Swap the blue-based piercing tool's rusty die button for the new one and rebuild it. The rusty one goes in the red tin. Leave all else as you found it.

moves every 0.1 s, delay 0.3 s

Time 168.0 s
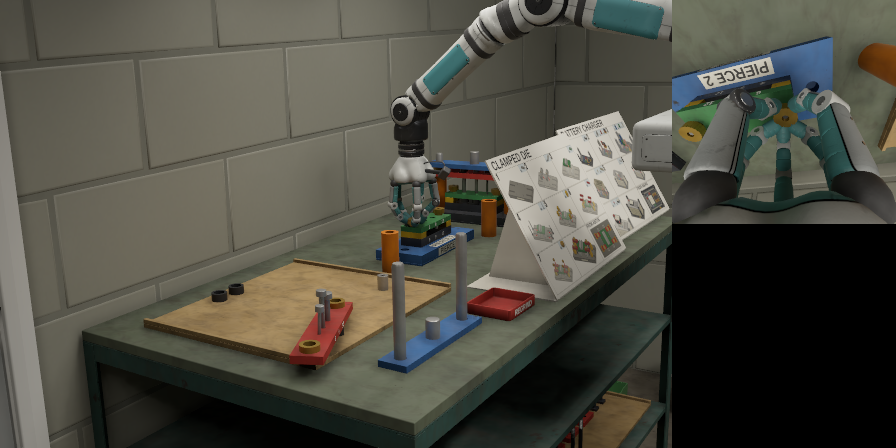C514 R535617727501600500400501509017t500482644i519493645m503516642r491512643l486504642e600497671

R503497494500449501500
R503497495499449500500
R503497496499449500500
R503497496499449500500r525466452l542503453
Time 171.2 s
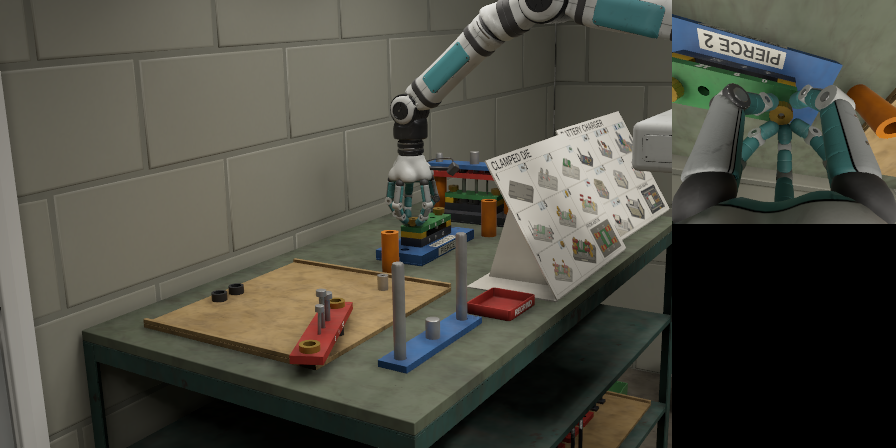C514 R535616725500600501402500481025t500476645i524492646m506518643r490515643l481503642e600496670

R502500497500553500500
R502500497499554500500r502497498l508495498
R502500497499554500500r502496498
R501500497500553500500l509495498
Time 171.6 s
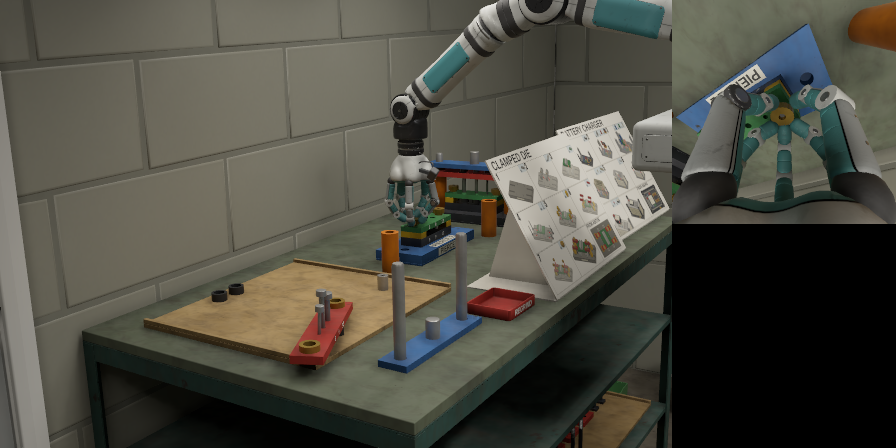C514 R535616726500600501418500557025t500477645i524492646m505518643r489516644l481503642e600496670

R500500496500553500500r503496498l508495497
R499500496500553501500t500501500r503496498l508496497
R498500497500554501500m500499500r503495498
R498499498500554501500r504495497
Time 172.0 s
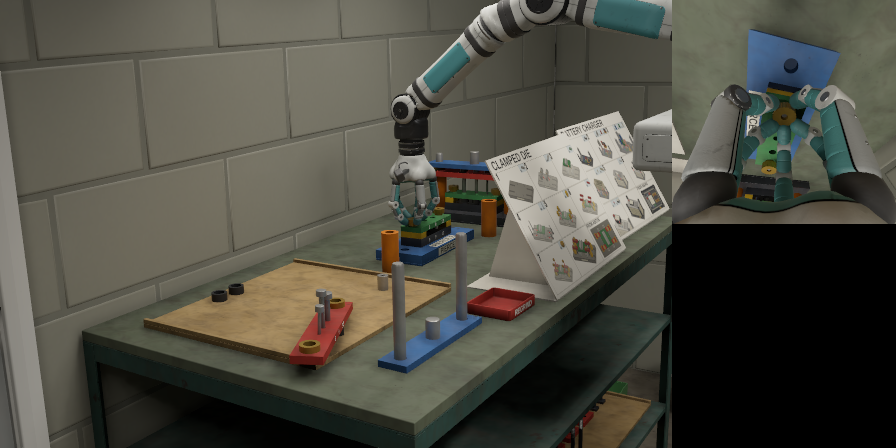C514 R536616726501600500484500599025t500477645i524492646m505519643r489515643l482501643e600496671

R498499498500553501500m500498500
R498499498500553501500l507498497
R498499499500553501500
R498499500500554500500m500497499
